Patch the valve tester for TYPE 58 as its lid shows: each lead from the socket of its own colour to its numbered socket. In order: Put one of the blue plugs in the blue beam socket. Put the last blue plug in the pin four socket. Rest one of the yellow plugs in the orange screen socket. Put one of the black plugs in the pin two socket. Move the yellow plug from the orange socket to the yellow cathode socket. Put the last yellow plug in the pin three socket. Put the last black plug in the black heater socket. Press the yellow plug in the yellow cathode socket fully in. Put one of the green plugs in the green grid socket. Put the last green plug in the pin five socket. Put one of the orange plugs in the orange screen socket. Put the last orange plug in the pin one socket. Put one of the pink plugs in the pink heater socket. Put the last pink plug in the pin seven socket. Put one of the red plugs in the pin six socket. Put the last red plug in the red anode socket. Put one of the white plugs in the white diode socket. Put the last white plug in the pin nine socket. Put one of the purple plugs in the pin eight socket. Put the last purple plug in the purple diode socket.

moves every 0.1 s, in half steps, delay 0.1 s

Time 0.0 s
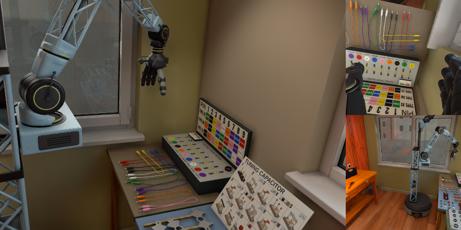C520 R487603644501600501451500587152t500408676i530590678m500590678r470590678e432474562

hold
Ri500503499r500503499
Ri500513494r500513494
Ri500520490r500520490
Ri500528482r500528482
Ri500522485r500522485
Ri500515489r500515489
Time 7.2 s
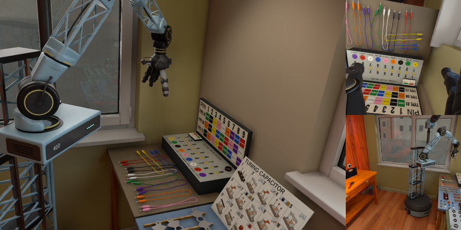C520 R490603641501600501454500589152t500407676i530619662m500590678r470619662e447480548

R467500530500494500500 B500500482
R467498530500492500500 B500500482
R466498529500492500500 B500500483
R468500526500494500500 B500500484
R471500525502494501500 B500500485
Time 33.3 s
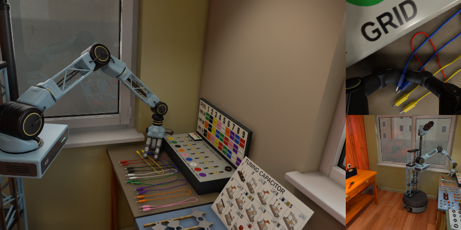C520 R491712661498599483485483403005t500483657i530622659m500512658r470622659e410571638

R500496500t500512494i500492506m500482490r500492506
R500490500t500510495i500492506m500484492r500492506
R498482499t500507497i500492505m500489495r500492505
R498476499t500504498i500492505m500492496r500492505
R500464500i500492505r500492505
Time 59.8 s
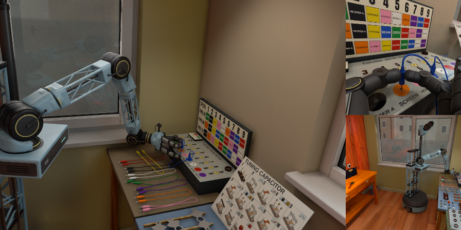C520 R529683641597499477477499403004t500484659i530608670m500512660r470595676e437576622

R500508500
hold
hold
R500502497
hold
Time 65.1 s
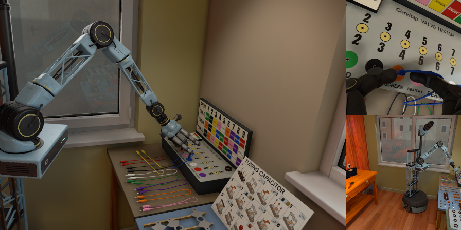C520 R530685641558581510552472419022t500476658i530625657m500522660r470623658e415542616

R502498501481518507500r500502498e430560590
R503496505481522507500r500501499e441566581
R505498504480530512500
R503498503480540517500r500502498
R502498504485546521500
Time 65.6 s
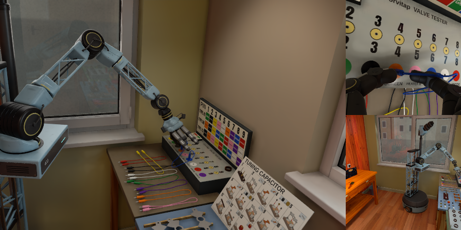C520 R530685641548586483536464414022t500476658i530625657m500522660r470623659e403559635

R502500504489550522500
R503500503494552523500
R503504503498554524500
R504504501501556524500
R503506500505554522500
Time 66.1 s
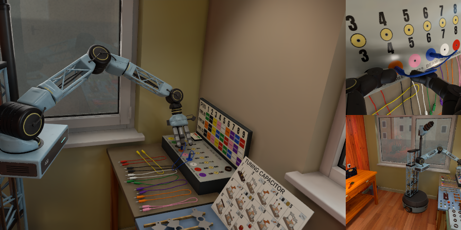C520 R529685640516592464500463407022t500476658i530625657m500522660r470623659e415576638

R502508501514544517500
R501510498524534512500
R501508498532522506500
R501508498535510498500
R499506502529504496500
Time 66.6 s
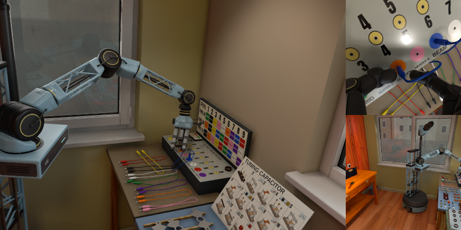C520 R529687641499598478478479405022t500476658i530625657m500522660r470623659e426576631

R500502500521502497500t500502500m500498500r500502498
R502504501t500505500m500495500
R500500500504500498500m500495500
Rt500504500m500495500
Rt500503500m500495500
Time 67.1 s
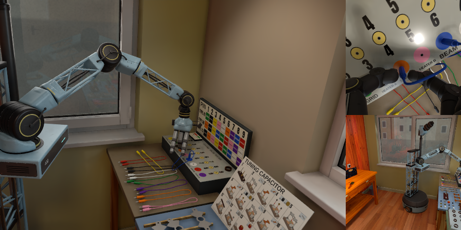C520 R529687641502600491476492403014t500480658i530625657m500517660r470622659e426568627

Rt500503500m500495500
Rt500499500m500495500
Rt500501498i500499501m500496497r500502498
Rt500506496i500494505m500489493r500499501
Rt500512493i500493506m500483488r500495504
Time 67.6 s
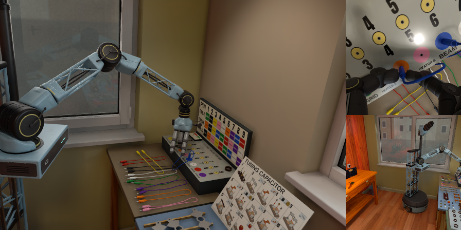C520 R529687641502600491476492403009t500481658i530624657m500513660r470622660e426567627

R500500500i500493506m500482489r500492506
Rt500512494i500492506m500482489r500491507
Rt500512494i500492506r500492506
Ri500492506m500482490r500492505
Ri500492505
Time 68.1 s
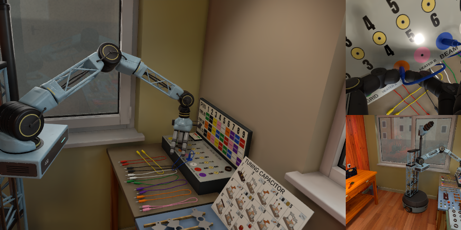C520 R529688641502600491476492403006t500482657i530612667m500512659r470610669e426568627

Ri500492505r500495503
R498496499r500493504
R498492499500500497500i500494503r500493504
R498484499502500494500
R496472499501500493500i500495502r500497501
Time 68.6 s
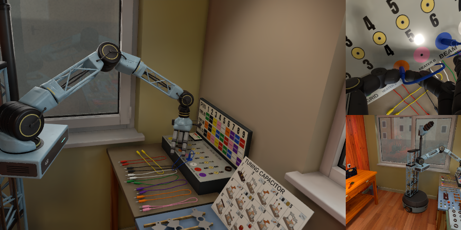C520 R529687641503600491476492403006t500482657i530602673m500512659r470601674e425567627

R497458497501500493500t500512493i500495502r500497501
R497452500499498494500i500495502r500497501
R500446500i500496502r500496501
R502442501500496500500e484474494
R504450501500490500500
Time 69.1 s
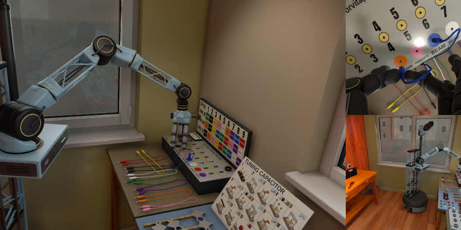C520 R529674641508599492477494403006t500483657i530595676m500512659r470595676e420558625

R510460503502480501500
R519474505500470503500
R523486506500462503500t500513493m500480488
R526494509502454501500
R528496510503448500500
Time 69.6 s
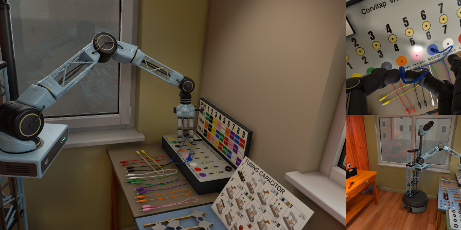C520 R534667643509599495507494400006t500483657i530595676m500512659r470594676e423555621

R529496509503448500500
R528494510502448501500
R531494510500448500500
R531496510501448498500
R528500510501448498500
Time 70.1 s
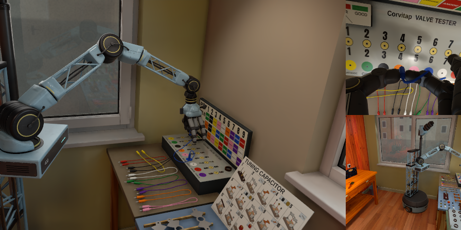C520 R542666646510599500552494415006t500483657i530595676m500512659r470594676e432555614

R526502509501450498500e525508482
R524510509503458497500
R518520507501468498500
R512530505501478498500
R507540501501486498500
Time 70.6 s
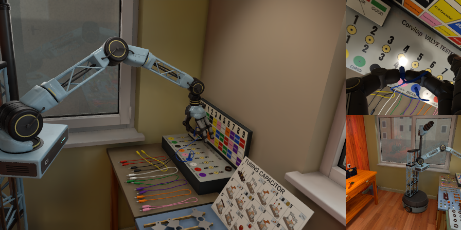C520 R547669648511599504577494437006t500483657i530595676m500512659r470594676e437558611

R503546500
R501546498
R498540499
R498534499
R500522500
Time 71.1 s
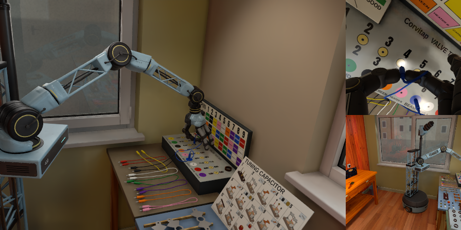C520 R547681648511599504580494440006t500483657i530595676m500512659r470594676e440563612

R500514500
R500506500
hold
hold
R500502500
R500504500500500497500
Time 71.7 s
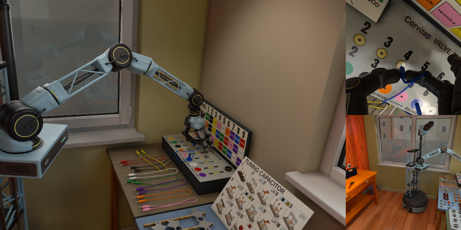C520 R548683648511599505580494440006t500483657i530595676m500512659r470594676e441564612

R500508500
R498508499
R498508499
R500508500
hold
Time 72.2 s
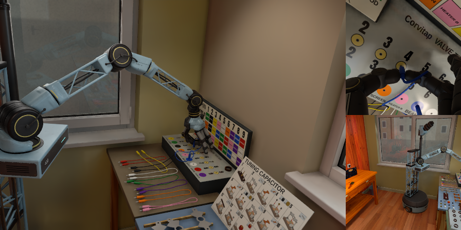C520 R547685648512599504580493440006t500483657i530595676m500512659r470594676e441565612

hold
hold
R500510497
R500518497
R501524498502500501500
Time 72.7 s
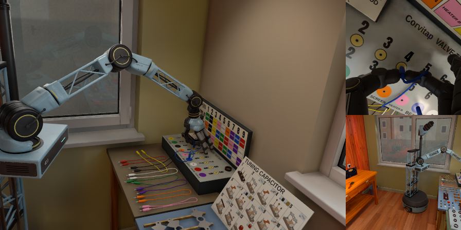C520 R547687648513599505580493440006t500483657i530595676m500512659r470594676e441566613

R503526500
R501530496
R497532495
R497526497500500500500
R497526500
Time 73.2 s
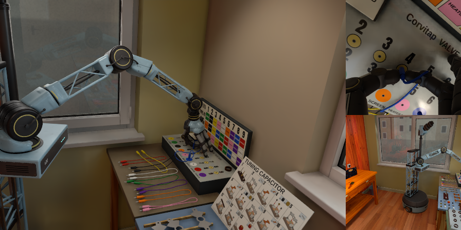C520 R547689648513599506580493440006t500483656i530595676m500512658r470595676e442567612

R500526500
R501526498
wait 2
R503514497t500511496i500503499m500482492r500501500
R503504497t500506499i500514492m500491497r500508496
R501494496t500497501i500517491m500504501r500517491
R499486494t500491503i500526483m500512502r500522486
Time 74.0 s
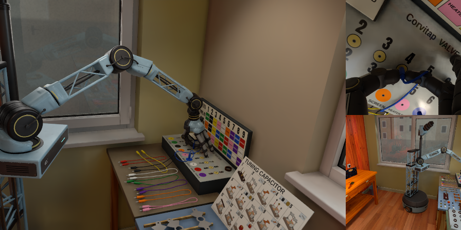C520 R548689648512599506580494440007t500482657i530602673m500512658r470599674e442567612

R493474489t500486501i500518487m500517501r500518488e487480500
R487460481t500486501m500515501r500512491
R476458470t500493500i500505496m500511501r500507495
R471458460t500499500m500505500r500505497
R469450459m500499500r500504497
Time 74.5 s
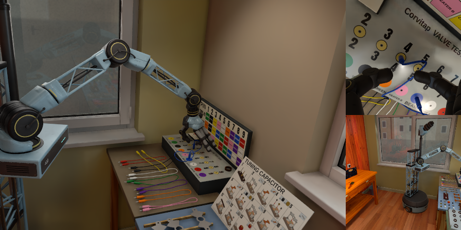C520 R543680642512599506580493440039t500469658i530623659m500531660r470623659e437556610

R472440461m500497500
R476446470t500501500
R484462479
R492482491
hold
